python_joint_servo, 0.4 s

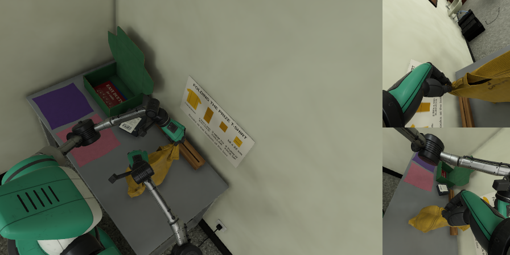R joints 86 29 -61 121 77 -80 19, 364 58 368, 13 -1 -99, 38 93 4, 0, tips 19 49 121, 15 61 126, 3 52 124, -13 49 122, -28 51 110. L joints 72 22 -37 84 70 -87 -33, 575 56 369, 25 -1 -97, -28 96 -8, 0, tips 15 -41 126, 21 -54 127, 2 -51 126, -13 -47 121, -27 -49 109. Torso joints 314. Base. Camera 7 -356 1534, 48 30 -82, 74 -64 19
right.servo_j([1.508, 0.504, -1.069, 2.110, 1.348, -1.404, 0.336])
right.gripper.move(0.000)
right.move_thumb(0.019, 0.049, 0.121)
right.move_index(0.015, 0.061, 0.126)
right.move_middle(0.003, 0.052, 0.124)
right.move_ring(-0.013, 0.049, 0.122)
right.move_little(-0.028, 0.051, 0.110)
left.servo_j([1.263, 0.388, -0.639, 1.465, 1.228, -1.515, -0.574])
left.gripper.move(0.000)
left.move_thumb(0.015, -0.041, 0.126)
left.move_index(0.021, -0.054, 0.127)
left.move_middle(0.002, -0.051, 0.126)
left.move_ring(-0.013, -0.047, 0.121)
left.move_little(-0.027, -0.049, 0.109)
torso.move(0.314)
base.move(0.000, 0.000, 0.000)

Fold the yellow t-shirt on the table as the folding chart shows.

right.servo_j([1.572, 0.607, -0.924, 2.118, 1.517, -1.499, 0.262])
right.move_thumb(0.019, 0.070, 0.109)
right.move_index(0.019, 0.038, 0.118)
right.move_middle(0.005, 0.046, 0.121)
right.move_ring(-0.013, 0.050, 0.122)
left.servo_j([1.374, 0.280, -0.648, 1.420, 1.190, -1.487, -0.528])
left.move_thumb(0.019, -0.079, 0.106)
left.move_index(0.019, -0.031, 0.116)
left.move_middle(0.005, -0.040, 0.120)
left.move_ring(-0.013, -0.047, 0.122)
left.move_little(-0.027, -0.050, 0.109)
